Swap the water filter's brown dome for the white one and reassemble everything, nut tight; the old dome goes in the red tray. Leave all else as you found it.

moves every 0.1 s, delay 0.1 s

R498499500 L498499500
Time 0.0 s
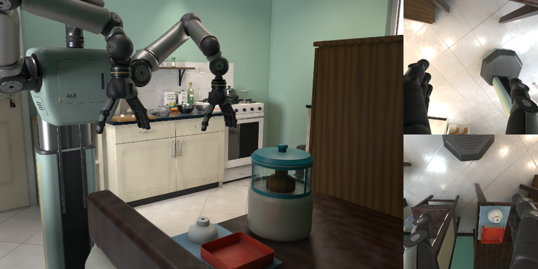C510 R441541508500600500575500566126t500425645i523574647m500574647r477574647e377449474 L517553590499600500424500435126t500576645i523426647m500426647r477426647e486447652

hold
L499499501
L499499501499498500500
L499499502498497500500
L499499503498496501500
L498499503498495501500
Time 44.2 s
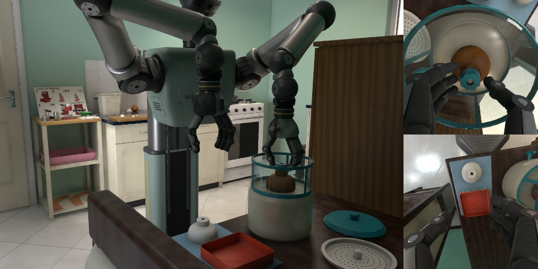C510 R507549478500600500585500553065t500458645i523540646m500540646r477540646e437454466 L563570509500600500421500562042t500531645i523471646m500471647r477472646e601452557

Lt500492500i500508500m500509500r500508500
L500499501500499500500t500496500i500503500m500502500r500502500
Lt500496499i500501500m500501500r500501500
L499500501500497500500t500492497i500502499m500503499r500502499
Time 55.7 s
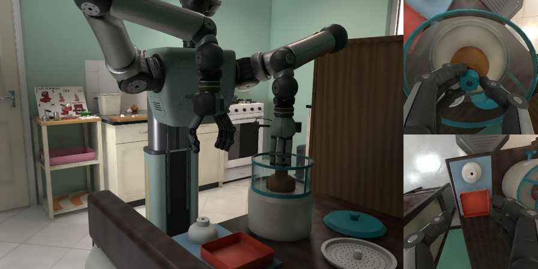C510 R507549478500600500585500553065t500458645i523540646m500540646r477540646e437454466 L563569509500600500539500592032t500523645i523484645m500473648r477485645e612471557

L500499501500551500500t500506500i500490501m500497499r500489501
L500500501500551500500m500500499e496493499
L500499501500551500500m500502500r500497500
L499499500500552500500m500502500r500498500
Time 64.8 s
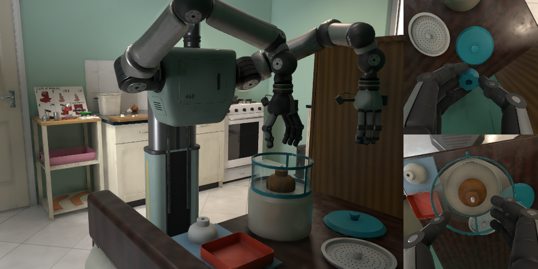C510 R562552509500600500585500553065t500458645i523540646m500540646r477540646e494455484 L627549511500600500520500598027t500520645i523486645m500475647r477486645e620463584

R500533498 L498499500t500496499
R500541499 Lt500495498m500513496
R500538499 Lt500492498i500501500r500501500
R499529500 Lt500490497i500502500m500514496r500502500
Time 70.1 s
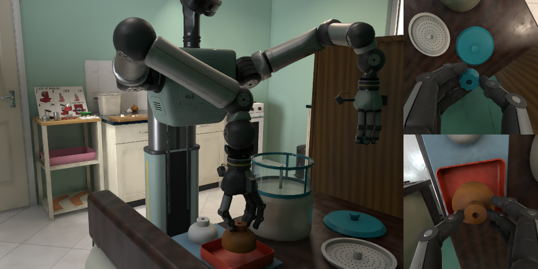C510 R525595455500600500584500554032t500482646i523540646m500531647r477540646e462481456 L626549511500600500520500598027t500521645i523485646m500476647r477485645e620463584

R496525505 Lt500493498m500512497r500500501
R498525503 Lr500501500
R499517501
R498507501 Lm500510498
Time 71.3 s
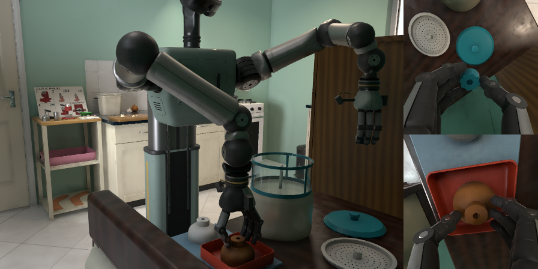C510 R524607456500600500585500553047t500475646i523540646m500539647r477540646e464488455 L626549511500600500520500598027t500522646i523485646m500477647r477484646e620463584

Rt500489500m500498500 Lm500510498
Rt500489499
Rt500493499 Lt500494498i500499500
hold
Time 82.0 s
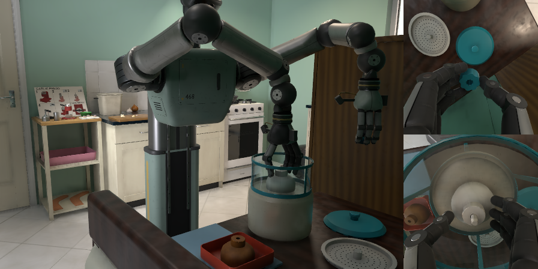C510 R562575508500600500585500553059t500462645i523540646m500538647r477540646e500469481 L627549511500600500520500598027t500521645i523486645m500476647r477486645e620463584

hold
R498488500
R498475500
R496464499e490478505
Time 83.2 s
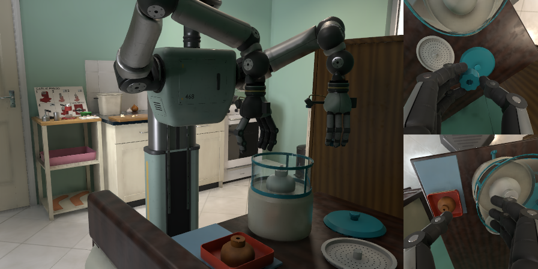C510 R537553495501600500585499553060t500460645i523540646m500538647r477540646e473454471 L600551510501600500520500598027t500521645i523486645m500476647r477486645e618461581

R450493476 L444503500e488493478
R451494476 L444504499e488497474
R454494478 L446505498e486498472
R463495482 L454509499e487501472
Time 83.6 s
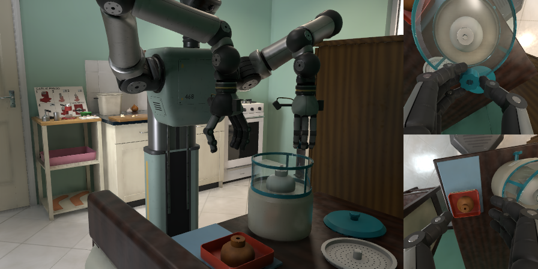C510 R516550484501600500584499553060t500460645i523540646m500538647r477540646e450453466 L576553509501600500520500598027t500521645i523486645m500476647r477486645e613457572

R473496488 L465515500e490506475
R487498494 L480521500
R497499499 L492523501e502518485
L499515502e504514492
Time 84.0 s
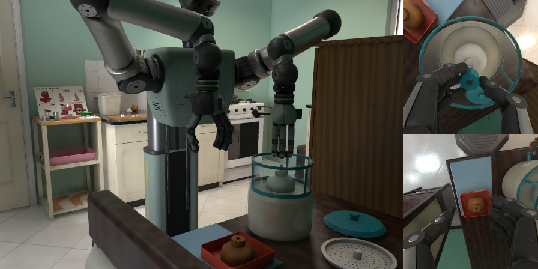C510 R506549479501600500584499553060t500460645i523540646m500538647r477540646e436454465 L563561509501600500520500598027t500521645i523486645m500476647r477486645e608459561

R501499502 Le502506498
hold
hold
hold
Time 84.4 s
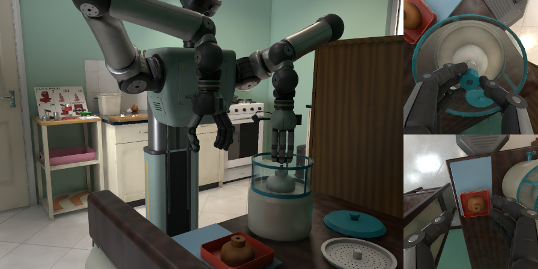C510 R506549479500600500585500553060t500460645i523540646m500538647r477540646e436454465 L563564509500600500520500598027t500521645i523486645m500476647r477486645e609462559

hold
hold
R501500501 L501500500
hold
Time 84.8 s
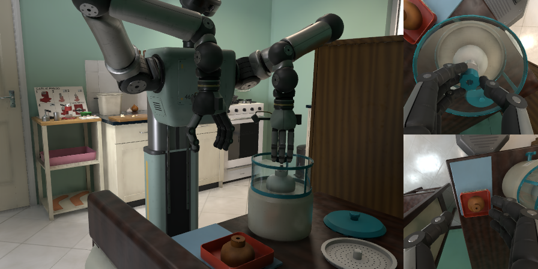C510 R506549479500600500585500553060t500460645i523540646m500538647r477540646e436454465 L563564509500600500521500598027t500521645i523486645m500476647r477486645e609462559

L500499501
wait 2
L500500502
L500501502
L500502502
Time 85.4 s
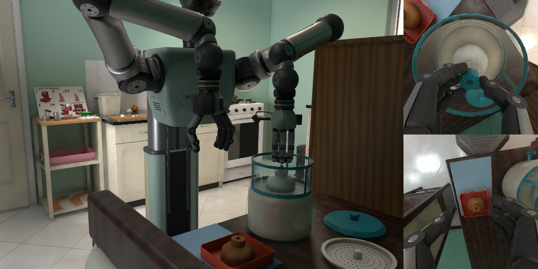C510 R507549479500600500585500553060t500460645i523540646m500538647r477540646e436454465 L563564509500600500520500598027t500521645i523486645m500476647r477486645e609462559

L499503501
L499502501
hold
hold
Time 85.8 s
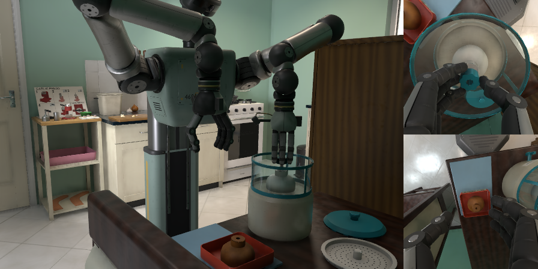C510 R507549479500600500585500553060t500460645i523540646m500538647r477540646e436454465 L563565509500600500520500598027t500521645i523486645m500476647r477486645e610463559

hold
hold
hold
L499499502
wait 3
L500500500
L501502500
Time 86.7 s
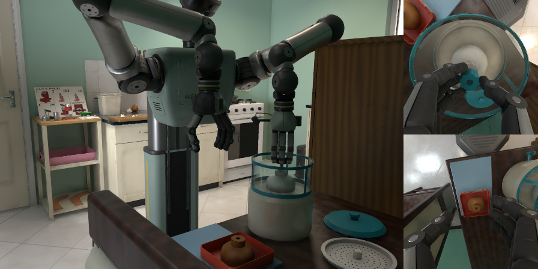C510 R507549479500600500585500553060t500460645i523540646m500538647r477540646e436454465 L563565509500600500520500598027t500521645i523486645m500476647r477486645e610463559

L500505501
L500506501
L500507501
L499507501
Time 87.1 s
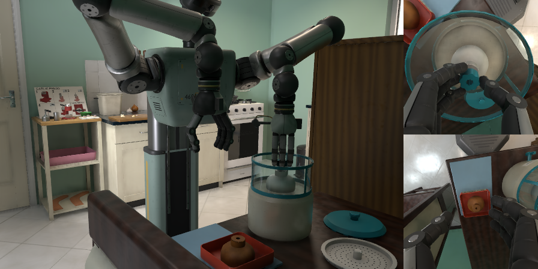C510 R507549479500600500585500553060t500460645i523540646m500538647r477540646e436454465 L563567509500600500520500598027t500521645i523486645m500476647r477486645e610464558

L499504501
hold
L499500501
hold
L499500501500501500500
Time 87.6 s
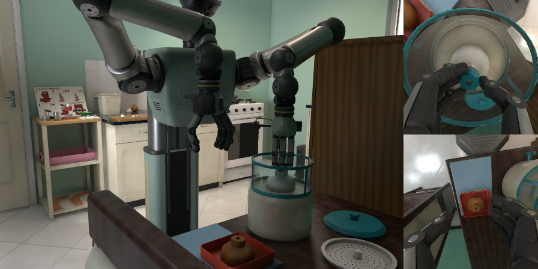C510 R507549479500600500585500553060t500460645i523540646m500538647r477540646e436454465 L563569509500600500520500598027t500521645i523486645m500476647r477486645e610465558

L499500501500511500500
L499500501500523500500
L499500501500536500500e495495498
L499500501500546500500
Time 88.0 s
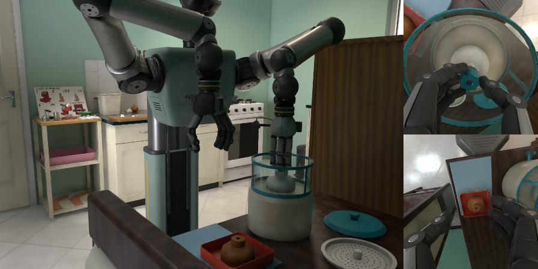C510 R507549479500600500585500553060t500460645i523540646m500538647r477540646e436454465 L563569509500600500543500590027t500521645i523486645m500477647r477486645e610465558

L499500501500550500500
L499500502500551500500e494493498
L498500502500552499500
L498500502500551499500
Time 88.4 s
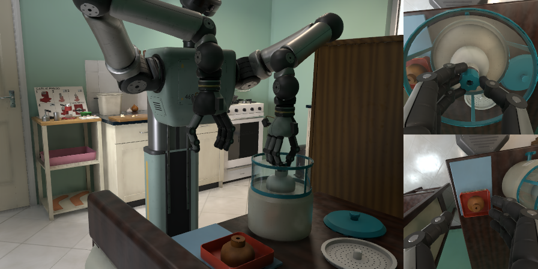C510 R507549479500600500585500553060t500460645i523540646m500538647r477540646e436454465 L563569509500600500593500536027t500521645i523486645m500477647r477486645e608462558

L499500502501551500500e495494499
L499500503501551500500t500491498m500512497
L499500503500551500500t500491497
L499500503500552500500e494492499
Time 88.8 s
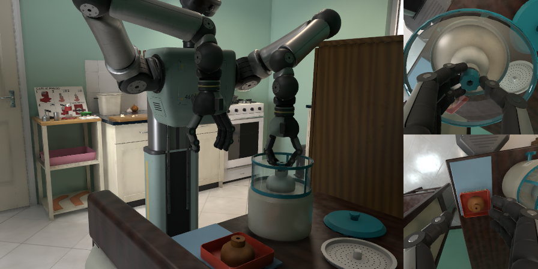C510 R506549479500600500585500553060t500460645i523540646m500538647r477540646e436454465 L563569508500600500592500460027t500522645i523486645m500477647r477486645e606459557

L500500503501552500500m500511497
L500500503501551499500
L500500503500551499500e494493499
L500500503500552500500
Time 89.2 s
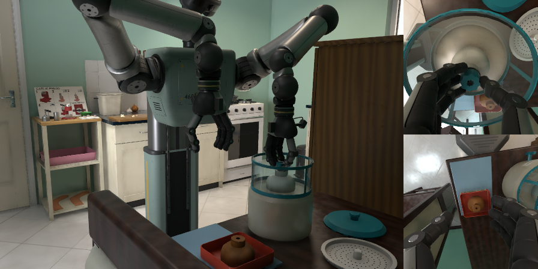C510 R506549479500600500585500553060t500460645i523540646m500538647r477540646e436454465 L563569508500600500537500407027t500522645i523486645m500478647r477486645e604455557

L500500503501552500500e501502499
L501500503501551500500
L501500503500551500500
L501500503500552499500
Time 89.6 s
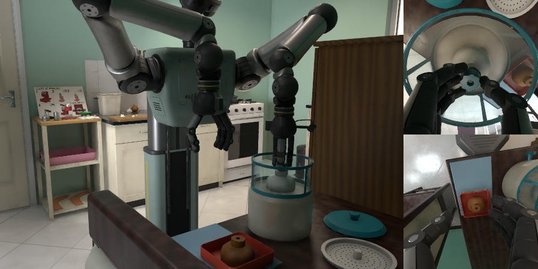C510 R506549479500600500585500553060t500460645i523540646m500538647r477540646e436454465 L563569508500600500460500408027t500522645i523486645m500478647r477486645e603454557

L501500503500551499500e503505499
L501500502500551500500
L501500502500551500500
L501500502500551499500e499500498
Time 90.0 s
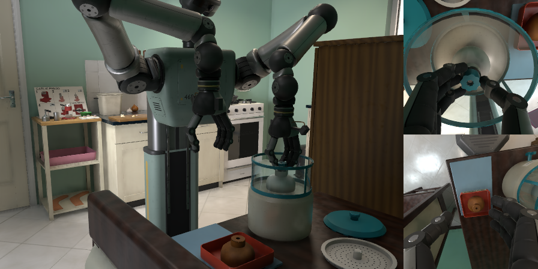C510 R506549479500600500585500553060t500460645i523540646m500538647r477540646e436454465 L563569509500600500407500463027t500522645i523486645m500478647r477486645e603455557

L501500502500552499500t500489497r500501500e502504498
L501500502501552500500
L501500502500551500500
L501500501500547499500t500491497
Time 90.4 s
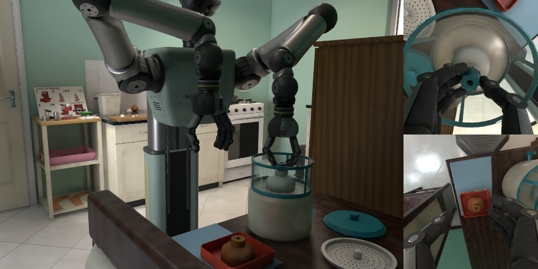C510 R506549479500600500585500553060t500460645i523540646m500538647r477540646e436454465 L563569509500600500408500539026t500521645i523486645m500477647r477486645e603454557

L501500501500530499500m500511497r500499500
L501499501500511500500t500492498m500510497
hold
L501500501m500511497
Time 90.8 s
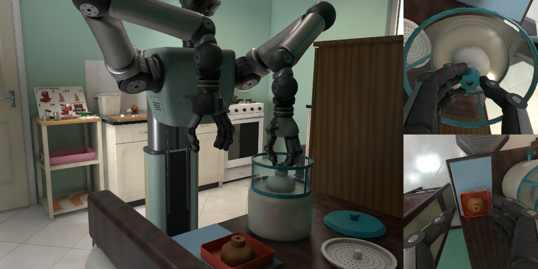C510 R506549479500600500585500553060t500460645i523540646m500538647r477540646e436454465 L563569509500600500428500569027t500522645i523486645m500477647r477486645e601453557

Lt500494498m500508498
Lt500498499m500503499
L501500501500499500500t500501500m500499500
Li500499500r500499500
L500500501500497500500i500498500m500499500
L500499501500488500500t500501500m500499500r500498500
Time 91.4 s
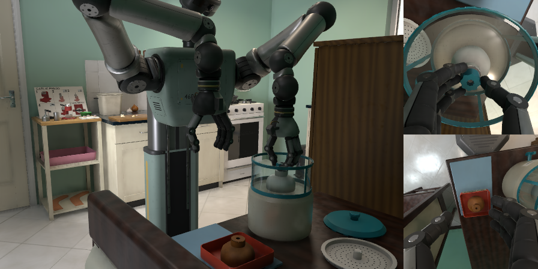C510 R506549479500600500585500553060t500460645i523540646m500538647r477540646e436454465 L563569509500600500427500569030t500524646i523486645m500476647r477485645e602453557

L500499501500477500500t500503500i500496500m500497500r500496500e500502499
L499500501499465500500t500507500i500490501m500494500r500491501
L499499501499454500500t500509499i500488501m500493500r500489501
L500499501500450500500t500506499m500496500r500491501
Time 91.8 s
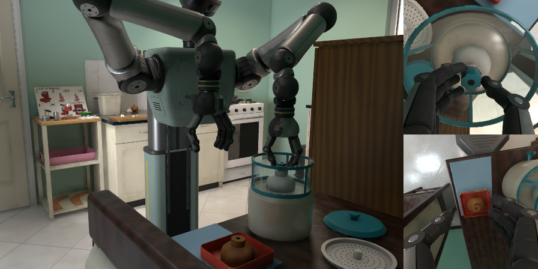C510 R507549479500600500585500553060t500460645i523540646m500538647r477540646e436454465 L563569509500600500409500541036t500527646i523481646m500473647r477481645e602454557

L500499501500449500500t500502499m500500499e504507498
L499500501500448500500
L499500501500449500500t500499500r500498500
L499500501500449500500i500499500e504508499
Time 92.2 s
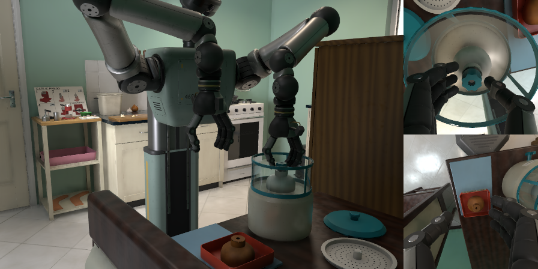C510 R507549479500600500585500553060t500460645i523540646m500538647r477540646e436454465 L563569509500600500406500466043t500532645i523472646m500470647r477473646e605457557

L500499501500449500500
L500499501499449500500
L500499501499449500500e504507499
L499500501500449500500
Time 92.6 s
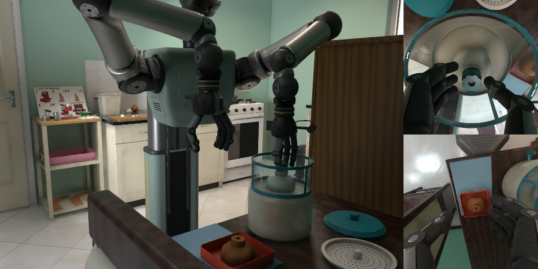C510 R507549479500600500585500553060t500460645i523540646m500538647r477540646e436454465 L563569509500600500457500410043t500531645i523472646m500471646r477471646e608461558

L500499501500449500500
L500499501500449500500e503507499
L500500501500449500500
L499499501500449500500
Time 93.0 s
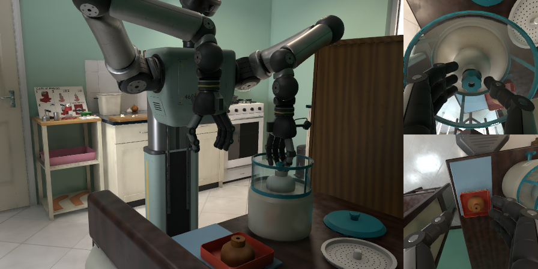C510 R507549479500600500585500553060t500460645i523540646m500538647r477540646e436454465 L563569509500600500533500406042t500531645i523471646m500471646r477471646e609464557

L499499501500449500500e504507499
L499500501500449500500
L500500501500449500500e502506499
L500500501499448500500
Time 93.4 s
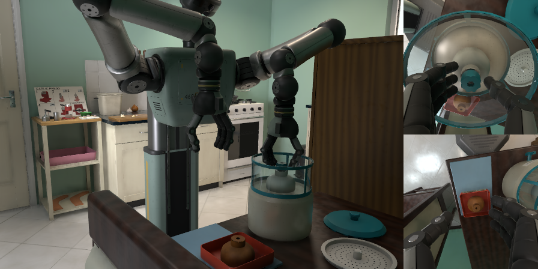C510 R507549479500600500585500553060t500460645i523540646m500538647r477540646e436454465 L563569509500600500590500456042t500531645i523471646m500471646r477471646e611467557

L499499501499449500500
L499499501500449500500e502506498
L500499501500449500500
L500499501500449500500e499499499
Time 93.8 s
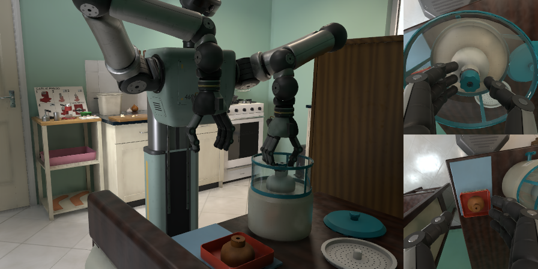C510 R507549479500600500585500553060t500460645i523540646m500538647r477540646e436454465 L563569509500600500595500532042t500531645i523471646m500471646r477471646e612470557

L500500501500449500500e497495499
L499499501499449500500
L499499501499453500500e502504500
L500499501500471500500
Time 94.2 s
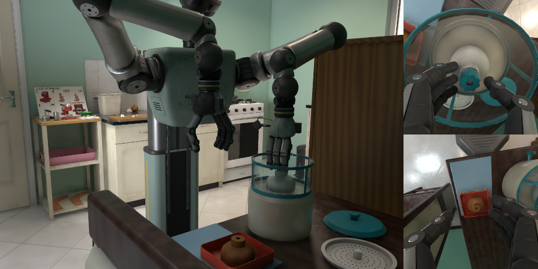C510 R507549479500600500585500553060t500460645i523540646m500538647r477540646e436454465 L563569509500600500545500589042t500531645i523471646m500471646r477471646e612470557

L500499501500490500500
L499500501500498500500
hold
hold
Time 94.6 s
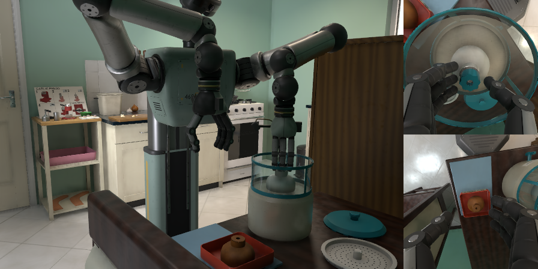C510 R507549479500600500585500553060t500460645i523540646m500538647r477540646e436454465 L563569509500600500520500598042t500531645i523471646m500471646r477471646e612470557

L500499501500501500500t500499500i500501500m500501500r500501500
Lt500495500i500505500m500505500r500505500
L500499501500501500500t500492500i500508500m500508500r500508500
L501499501i500502500
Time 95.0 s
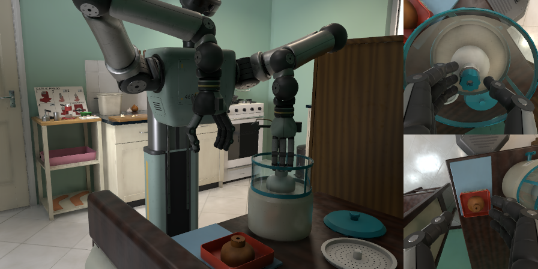C510 R507549479500600500585500553060t500460645i523540646m500538647r477540646e436454465 L563569509500600500521500598040t500530645i523473646m500472646r477472646e612470557

L501499501500501500500t500496499i500502500m500502500r500501500
L500500501500503500500t500492497i500503499m500504499r500502499
L500500501500511500500t500487495i500507498m500507498r500505498
L500499501500522500500i500507498
